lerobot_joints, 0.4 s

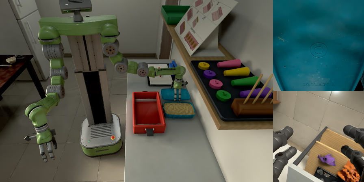R joints 2 13 51 54 145 118 -51, 666 -195 951, 37 6 -93, -91 -17 -37, 76, tips 18 -46 147, 18 46 146, -18 46 146, -18 -46 146. L joints 80 24 41 30 39 -116 129, 173 737 828, 0 0 -100, 99 -16 0, 126, tips 18 85 140, 18 -85 139, -18 -85 140, -18 85 139. Torso joints 696. Base. Camera 1209 174 1796, -75 15 -64, 18 98 1
{"right_j1.pos": 1.9, "right_j2.pos": 12.9, "right_j3.pos": 50.8, "right_j4.pos": 53.8, "right_j5.pos": 144.8, "right_j6.pos": 118.0, "right_j7.pos": -50.6, "right_grip.pos": 60, "right_thumb_x.pos": 18.4, "right_thumb_y.pos": -45.9, "right_thumb_z.pos": 146.8, "right_index_x.pos": 18.4, "right_index_y.pos": 45.9, "right_index_z.pos": 146.5, "right_middle_x.pos": -18.4, "right_middle_y.pos": 45.9, "right_middle_z.pos": 146.5, "right_ring_x.pos": -18.4, "right_ring_y.pos": -45.9, "right_ring_z.pos": 146.5, "left_j1.pos": 80.4, "left_j2.pos": 24.3, "left_j3.pos": 40.9, "left_j4.pos": 29.8, "left_j5.pos": 39.0, "left_j6.pos": -116.3, "left_j7.pos": 129.4, "left_grip.pos": 100, "left_thumb_x.pos": 18.4, "left_thumb_y.pos": 84.9, "left_thumb_z.pos": 139.8, "left_index_x.pos": 18.4, "left_index_y.pos": -85.1, "left_index_z.pos": 139.5, "left_middle_x.pos": -18.4, "left_middle_y.pos": -85.1, "left_middle_z.pos": 139.5, "left_ring_x.pos": -18.4, "left_ring_y.pos": 85.1, "left_ring_z.pos": 139.4, "t1.pos": 695.8, "forward.pos": 0.0, "left.pos": 0.0, "turn_left.pos": 0.0}

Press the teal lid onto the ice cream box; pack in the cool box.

{"right_j1.pos": 1.8, "right_j2.pos": 12.9, "right_j3.pos": 50.5, "right_j4.pos": 53.8, "right_j5.pos": 145.0, "right_j6.pos": 117.6, "right_j7.pos": -50.3, "right_grip.pos": 61, "right_thumb_x.pos": 18.4, "right_thumb_y.pos": -46.3, "right_thumb_z.pos": 146.0, "right_index_x.pos": 18.4, "right_index_y.pos": 46.9, "right_index_z.pos": 146.8, "right_middle_x.pos": -18.4, "right_middle_y.pos": 46.9, "right_middle_z.pos": 146.8, "right_ring_x.pos": -18.4, "right_ring_y.pos": -46.9, "right_ring_z.pos": 146.8, "left_j1.pos": 75.6, "left_j2.pos": 22.7, "left_j3.pos": 46.9, "left_j4.pos": 29.0, "left_j5.pos": 41.8, "left_j6.pos": -120.2, "left_j7.pos": 136.0, "left_grip.pos": 100, "left_thumb_x.pos": 18.4, "left_thumb_y.pos": 67.5, "left_thumb_z.pos": 146.4, "left_index_x.pos": 18.4, "left_index_y.pos": -57.6, "left_index_z.pos": 148.8, "left_middle_x.pos": -18.4, "left_middle_y.pos": -57.8, "left_middle_z.pos": 148.8, "left_ring_x.pos": -18.4, "left_ring_y.pos": 58.6, "left_ring_z.pos": 148.9, "t1.pos": 697.2, "forward.pos": 0.0, "left.pos": -0.1, "turn_left.pos": 0.0}
